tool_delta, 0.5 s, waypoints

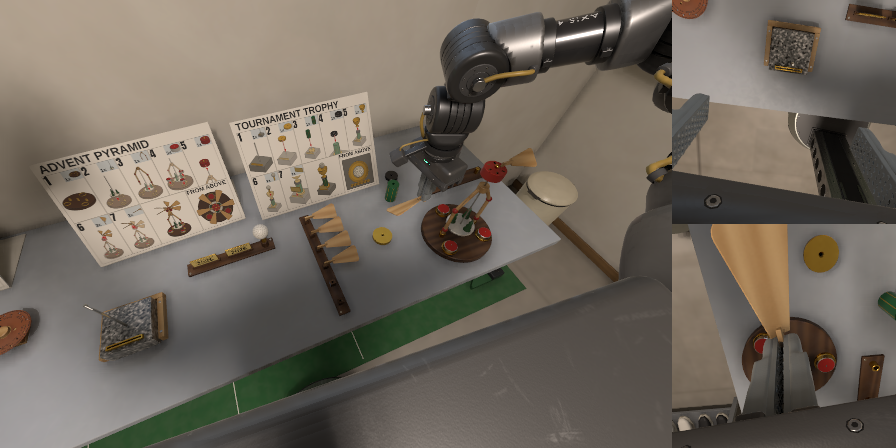R 197 470 419, 4 100 3, -49 -1 87, 3. L -528 243 204, 0 100 0, 96 0 30, 110. Base. Head -17 54. Camera 1492, 0 81 58, 100 0 0

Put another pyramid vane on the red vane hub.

R430497459505500601497 L500500499 B500500500 E501499
